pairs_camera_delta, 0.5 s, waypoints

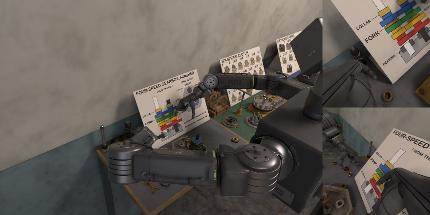R 113 38 1130, -11 98 18, -98 -13 14, 48, tips 13 -2 105, 13 81 105, 6 36 62, -9 34 55, -18 33 50. L -61 189 1075, 19 73 65, 48 51 -71, 38, tips 13 -4 104, 13 -74 106, 5 -36 62, -8 -34 55, -18 -33 50. Base. Camera 825, 3 -82 -57

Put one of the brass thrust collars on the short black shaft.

R: position x=+0 y=+0 z=+0 rotation rx=+0.0 ry=+0.7 rz=+0.4 grip=+1 thumb thumb_x=+0 thumb_y=+0 thumb_z=+0 index index_x=+0 index_y=+0 index_z=+0 middle middle_x=+0 middle_y=+1 middle_z=-1 ring ring_x=+0 ring_y=+0 ring_z=+0 little little_x=+0 little_y=+0 little_z=+0 | L: position x=-1 y=+7 z=+6 rotation rx=+0.0 ry=-0.5 rz=-0.2 grip=-4 thumb thumb_x=+0 thumb_y=-5 thumb_z=+0 index index_x=+0 index_y=+5 index_z=+0 middle middle_x=+0 middle_y=-1 middle_z=-1 ring ring_x=+0 ring_y=+0 ring_z=-1 little little_x=+0 little_y=+0 little_z=-2 | base forward=+0 left=+0 turn_left=+0.0
